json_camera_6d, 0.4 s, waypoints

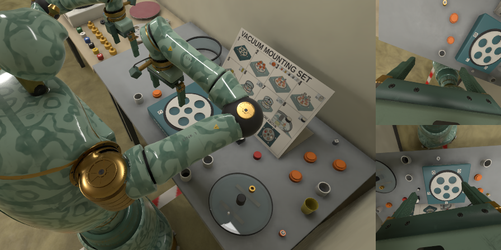R -61 -102 799, 6 58 82, -70 -55 44, 110. L -231 -295 944, 6 58 81, 71 55 -45, 110. Base. Camera 842, -6 -58 -81
{"right": {"position": [-0.061, -0.102, 0.799], "rotation": [-0.707, 0.601, -0.372, -0.704, -0.554, 0.443], "gripper": 0.110}, "left": {"position": [-0.231, -0.295, 0.944], "rotation": [0.706, -0.602, 0.373, 0.706, 0.551, -0.446], "gripper": 0.110}, "base": [0.000, 0.000, 0.000]}

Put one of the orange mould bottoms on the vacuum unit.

{"right": {"position": [0.072, -0.027, 0.799], "rotation": [-0.906, 0.374, -0.199, -0.419, -0.723, 0.550], "gripper": 0.062}, "left": {"position": [-0.231, -0.294, 0.944], "rotation": [0.706, -0.603, 0.372, 0.706, 0.551, -0.445], "gripper": 0.110}, "base": [0.000, 0.000, -0.001]}
